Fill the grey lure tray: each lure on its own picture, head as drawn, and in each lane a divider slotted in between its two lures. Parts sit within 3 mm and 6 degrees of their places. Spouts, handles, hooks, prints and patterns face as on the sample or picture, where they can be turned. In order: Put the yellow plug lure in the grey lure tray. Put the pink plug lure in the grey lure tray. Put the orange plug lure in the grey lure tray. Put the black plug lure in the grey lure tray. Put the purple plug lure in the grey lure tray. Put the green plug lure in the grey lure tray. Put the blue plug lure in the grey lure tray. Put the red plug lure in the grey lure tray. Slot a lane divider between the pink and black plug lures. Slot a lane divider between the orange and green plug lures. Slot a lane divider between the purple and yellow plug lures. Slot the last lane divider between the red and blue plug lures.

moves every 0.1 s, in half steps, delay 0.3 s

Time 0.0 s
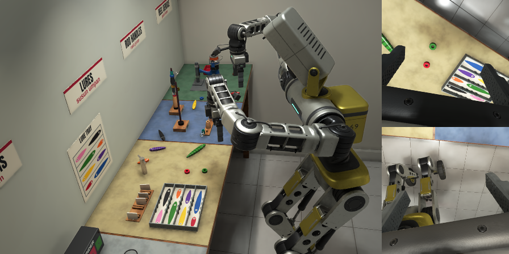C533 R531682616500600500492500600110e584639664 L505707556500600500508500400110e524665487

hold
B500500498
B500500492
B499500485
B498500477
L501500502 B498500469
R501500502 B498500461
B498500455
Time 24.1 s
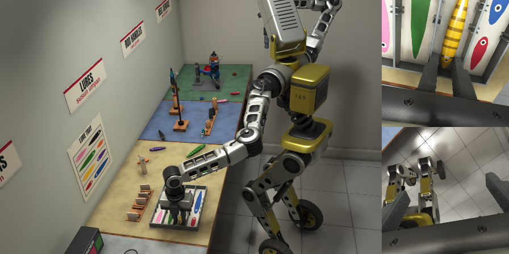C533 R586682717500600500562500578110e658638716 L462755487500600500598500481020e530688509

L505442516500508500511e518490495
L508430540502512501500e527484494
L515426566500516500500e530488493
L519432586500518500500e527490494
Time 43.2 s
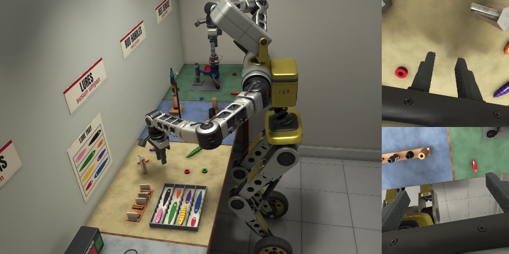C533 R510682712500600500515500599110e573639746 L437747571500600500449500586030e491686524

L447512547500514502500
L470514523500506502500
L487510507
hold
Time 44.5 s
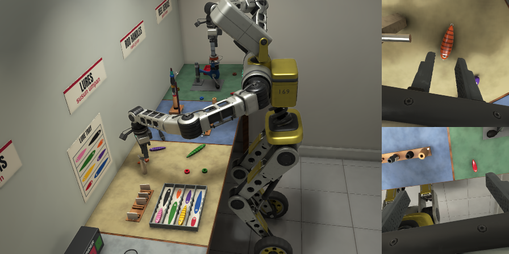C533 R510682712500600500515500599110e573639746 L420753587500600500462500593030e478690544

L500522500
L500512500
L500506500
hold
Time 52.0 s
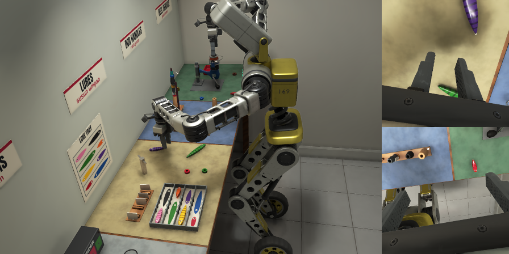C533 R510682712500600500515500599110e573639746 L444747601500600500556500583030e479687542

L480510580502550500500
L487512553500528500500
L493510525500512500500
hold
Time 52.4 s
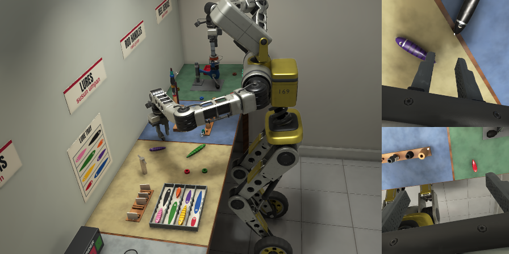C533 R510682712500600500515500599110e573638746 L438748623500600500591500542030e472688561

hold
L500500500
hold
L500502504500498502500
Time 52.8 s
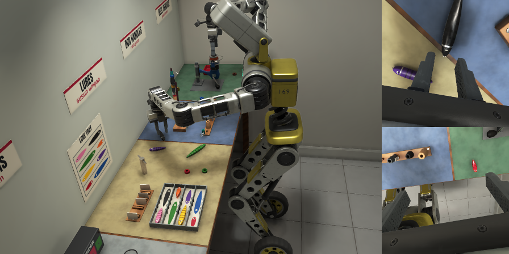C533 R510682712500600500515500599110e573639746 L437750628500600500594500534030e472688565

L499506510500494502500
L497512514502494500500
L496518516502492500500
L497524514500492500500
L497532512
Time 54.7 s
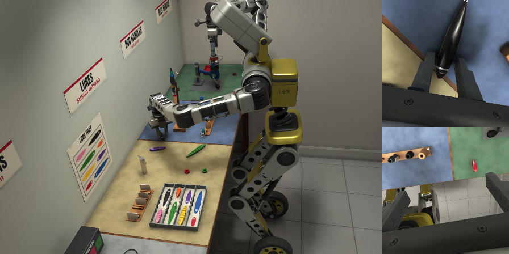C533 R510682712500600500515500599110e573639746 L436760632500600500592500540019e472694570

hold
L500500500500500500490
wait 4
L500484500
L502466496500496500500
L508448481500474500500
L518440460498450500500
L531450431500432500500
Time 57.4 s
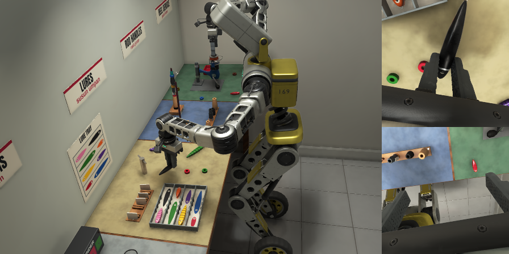C533 R510682712500600500515500599110e573639746 L452746551500600501414499550019e512684508

L497520474500486500500
L499512492
hold
hold
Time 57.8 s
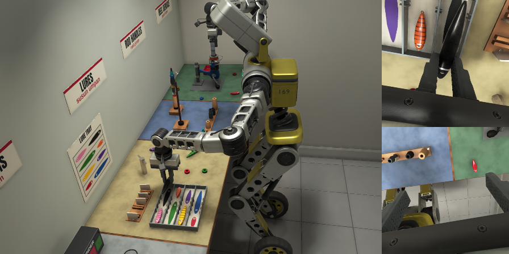C533 R510682712500600500515500599110e573639746 L450751534500600500402500520019e515684507

L500500502
hold
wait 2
L500500502
hold
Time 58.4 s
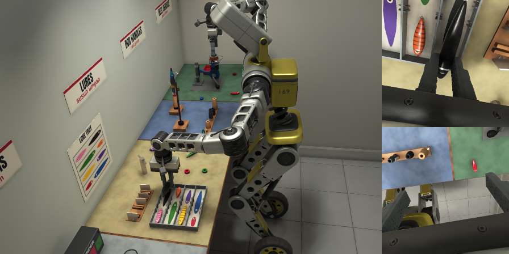C533 R510682712500600500515500599110e573639746 L450752534500600500402500519019e515684507

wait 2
L498506500
L496514500498504500500
L498522500
L500526500
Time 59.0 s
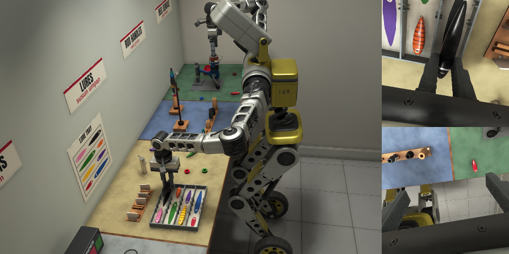C533 R510682712500600500515500599110e573639746 L449752534500600500402500520019e515685507

L500528500
L500534500
L500526500
L502522500500500500500
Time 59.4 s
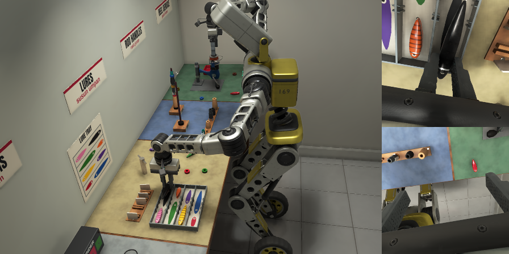C533 R510682712499600500515500599110e573639746 L449756534500600500402500521019e514686508

hold
hold
L502502500500500496500
L502482502503500494500
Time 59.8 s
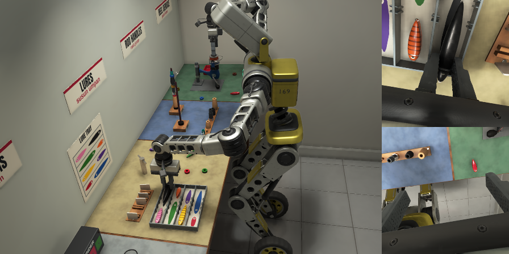C533 R510682712499600500515500599110e573639746 L449756534499600499402499521019e515686507

L502466504
L501462506
L504474520
L504484541
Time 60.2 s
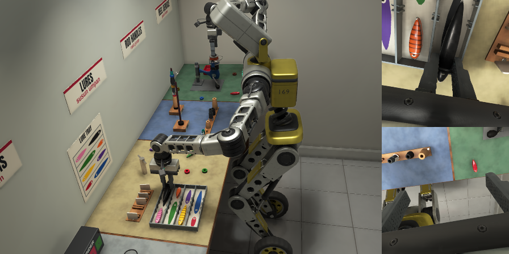C533 R510682712500600500515500599110e573639746 L449753534501600500402501521019e514685507

L506490565e477494510
L506494581
L505498589
L507504589
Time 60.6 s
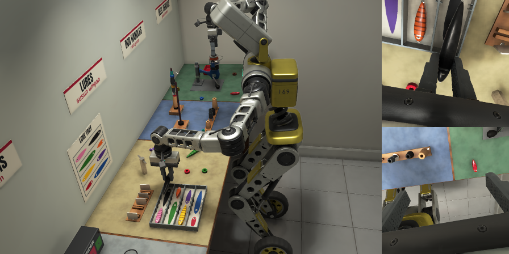C533 R510682712500600500515500599110e573639746 L450748545501600500402501521019e512684508

L507510573
L507516553
L505526529
L503534512
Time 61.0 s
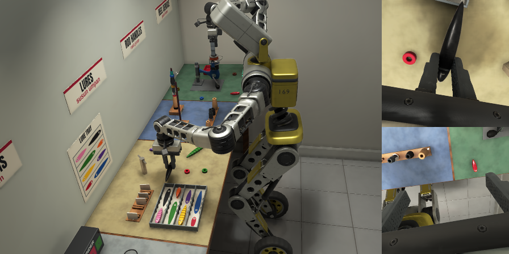C533 R510682712500600500515500599110e573639746 L451749561501600500402501521019e505686513

L502534504
L500530502
L500522500
L500516498
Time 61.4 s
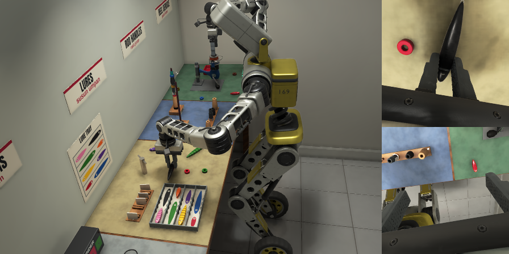C533 R510682712500600500515500599110e573639746 L452756565501600500402501521019e502688515

L500514498
L500512496500500500511
L498508496
hold
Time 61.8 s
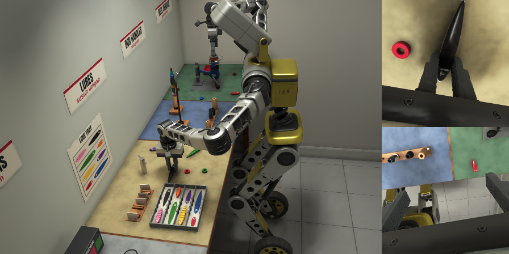C533 R510682712500600500515500599110e573639746 L452759565501600500402501521019e502689515

hold
hold
L502486504
L503472508
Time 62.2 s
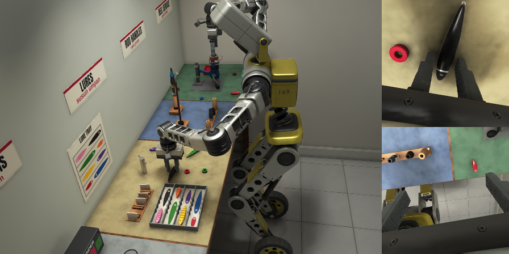C533 R510682712500600500515500599110e573639746 L452760565501600500402501521030e502689515

L502462516
L504462522
L504476519
hold
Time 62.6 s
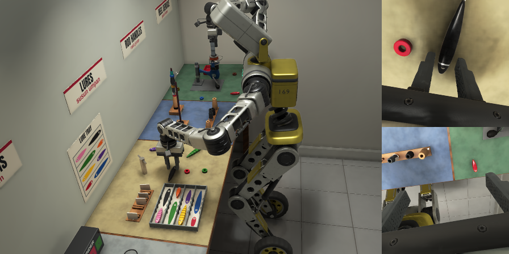C533 R510682712500600500515500599110e573639746 L453754567501600500402501521030e502688515

hold
hold
hold
hold
hold
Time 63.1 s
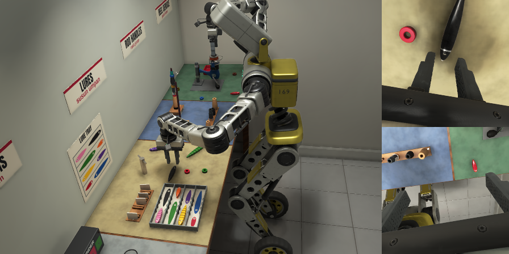C533 R510682712500600500515500599110e573639746 L453752569501600500402501521030e501687516

hold
L500510500502504500500
L502522502502508502500
L502528502500508502500
L502528502
L502526500500502500500
L500520500
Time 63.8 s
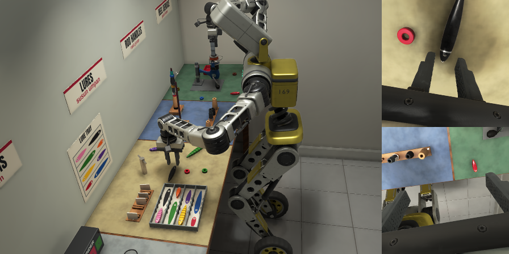C533 R510682712500600500515500599110e573639746 L453755569500600501403500525030e501689516

L500512500
L500506500
L500502500
hold
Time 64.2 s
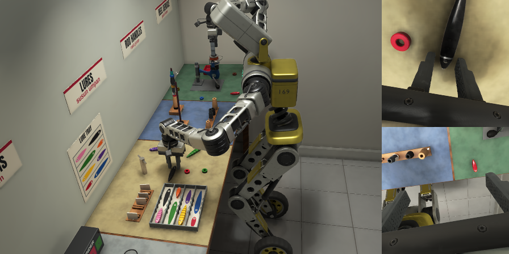C533 R510682712500600500515500599110e573639746 L453760569500600501403500526030e501690516

L500500500500500500482
hold
hold
hold
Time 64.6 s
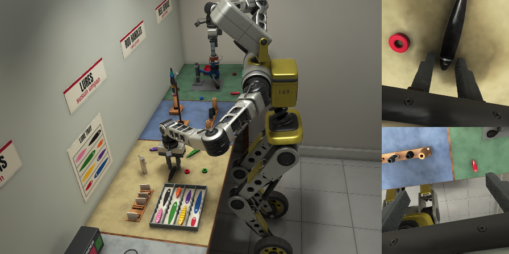C533 R510682712500600500515500599110e573639746 L454760569500600500403500526017e501690516

hold
L500500500500500500494
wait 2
L500484500
L500468498
L499448486498498498500e507474491
L495440467
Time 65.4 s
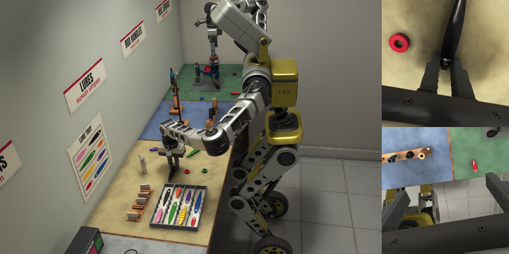C533 R510682712500600500515500599110e573639746 L454759569500600500403500526017e501690516

L492448437500496500500
L489468410500494500500
L486486396500494500500
L486502394500496500500
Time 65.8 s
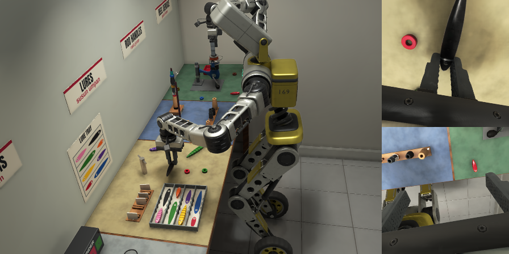C533 R510682712500600500515500599110e573639746 L453748562500600500403500524017e505685513

L490516402500496500500
L492526419498496500500
L495528451
L498522480
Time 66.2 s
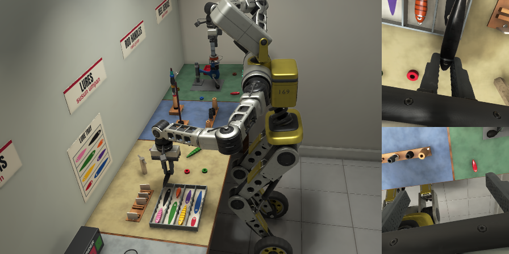C533 R510682712500600500515500599110e573639746 L450748538501600501402500520017e514684508

L498512496
hold
hold
hold
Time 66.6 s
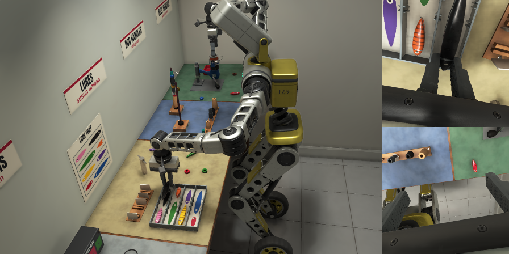C533 R510682712500600500515500599110e573639746 L449752534501600500402501520017e515684507

L500506502
L500514502502500502500
L500522500
L500526500
L500526500
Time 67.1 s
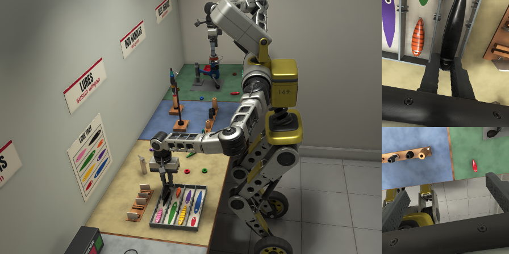C533 R510682712500600500515500599110e573639746 L449754534500600500402500520017e515685507

L500522500
L500512500
hold
hold
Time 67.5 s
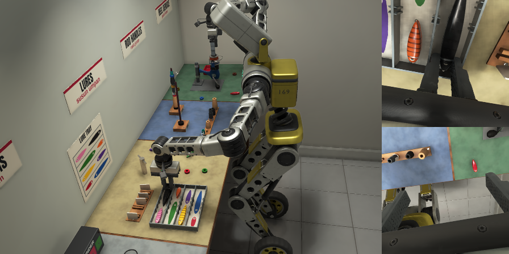C533 R510682712500600500515500599110e573639746 L449759534500600500402500520017e514686508

L500500500500500500510
L500500500500500500503
L500492500
L500476500
L500464500498500500500
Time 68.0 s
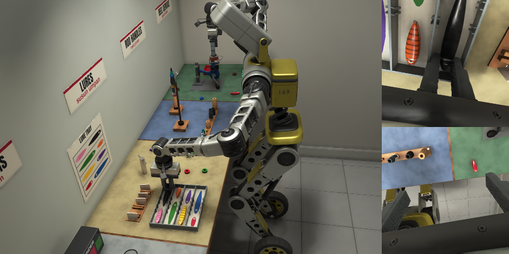C533 R510682712500600500515500599110e573639746 L449759534500600500402500520023e514686508

L500462500
L497466508500504500500
L496472520500512500500
L491478547500526500511
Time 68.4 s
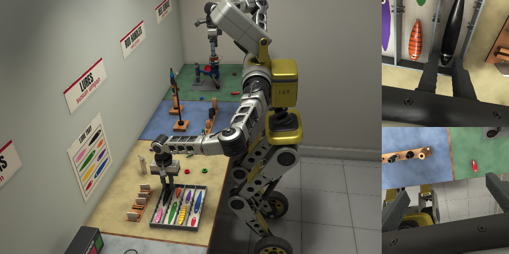C533 R510682712500600500515500599110e573639746 L449754534500600500402500520020e515685507

L484484579500540500500e456496522
L482488601500550498500
L481492609500552500500
L481496609500552500500
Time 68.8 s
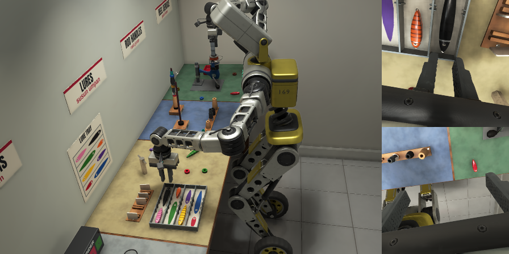C533 R510682712500600500515500599110e573639746 L448748541499600500406500533031e510684509

L479498608500552500500
L479500610500552500500
L479502610500554500500
L479502608500554500500
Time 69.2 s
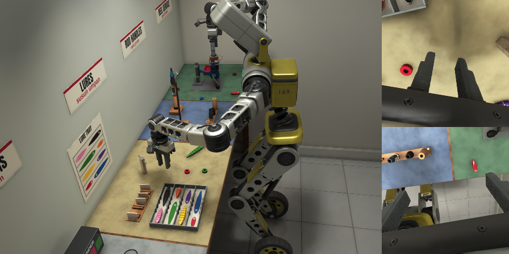C533 R510682712500600500515500599110e573639746 L443747567500600499428500570031e496686519

L479502608502552500500
L479504606502548500500
L480508603500544500500
L486512581500532500500
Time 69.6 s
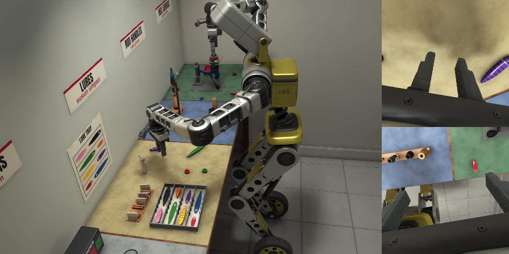C533 R510682712500600500515500599110e573639746 L439747590500600500461501592031e483688534

L491512549500518500500
L496510522
hold
L500502502
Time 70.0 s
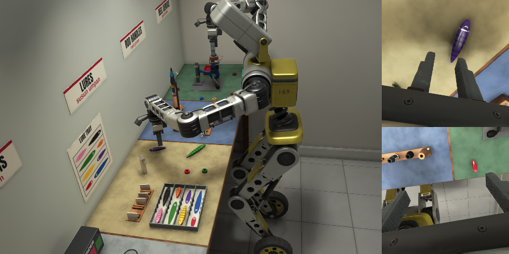C533 R510682712500600500515500599110e573639746 L436749607501600499484501599031e476689549

hold
hold
L500512500502504502500
L498526500502506502500
L498536498502506500500e502508498
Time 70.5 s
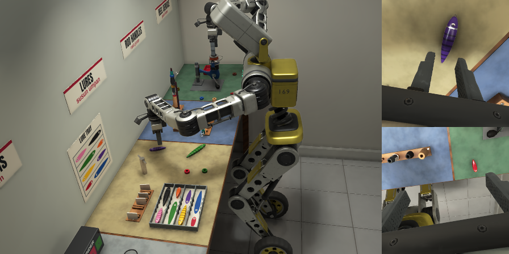C533 R510682712500600500515500599110e573639746 L435750609500600499485501599031e476690550

L498536500
L500530500
L502524500
L500516500
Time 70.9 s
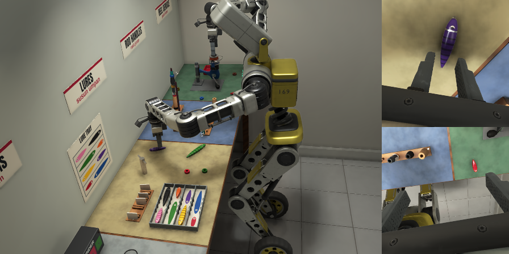C533 R510682712500600500515500599110e573639746 L435755609500600501489499599031e476692550

hold
L500502500
L500500500500500500480
hold
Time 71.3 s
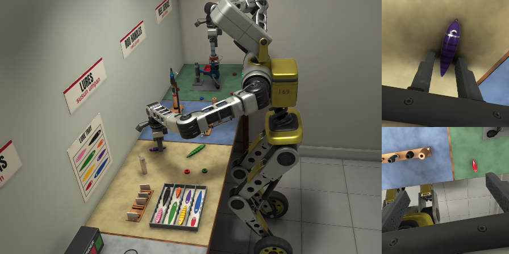C533 R510682712500600500515500599110e573639746 L435760609500600501489499599031e476693550

hold
hold
hold
L500500500500500500494
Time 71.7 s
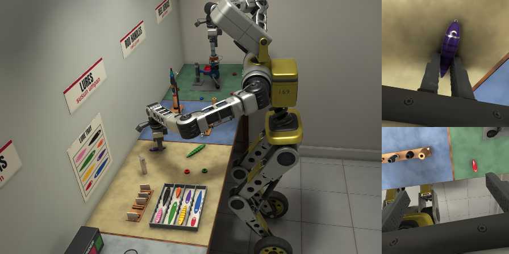C533 R510682712500600500515500599110e573639746 L435760609500600501489499599016e476693550

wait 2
L500484500498500500500
L502468496498498500500
L508452481498488500500
L518446458500474500500
L529454431500464500500
L539470407500458498500
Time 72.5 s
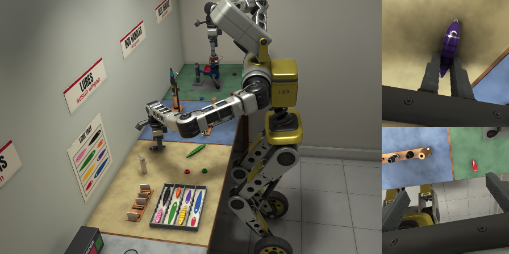C533 R510682712500600500515500599110e573639746 L436754607500600499485500599016e477691548

L544482398500454498500
L544490396500454500500
L544494398500454500500
L544496398500454500500
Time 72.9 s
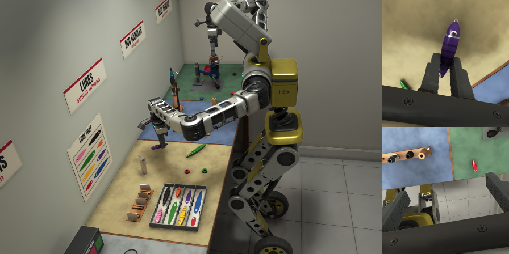C533 R510682712500600500515500599110e573639746 L443747589500600500456500590016e486687531

L544498398498454498500
L544500396498456498500
L544502396500456500500
L544504398500454500500
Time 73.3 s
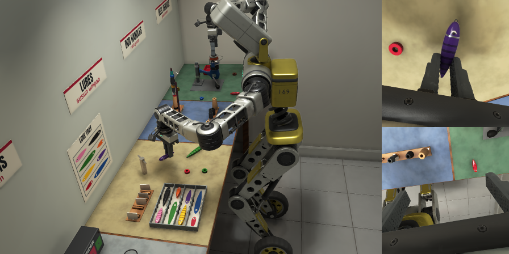C533 R510682712500600500515500599110e573639746 L452746570499600500432499573016e502685514

L544506398500454500500
L542510398500456500500
L542516404500462500500
L537522415500470500500
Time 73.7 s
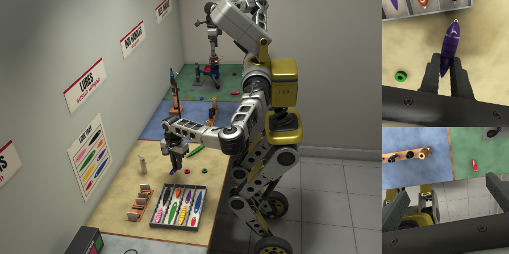C533 R510682712500600500515500599110e573639746 L462746545499600500409500542016e522682504

L524522444498482498500
L511518471498492498500
L503512490
hold
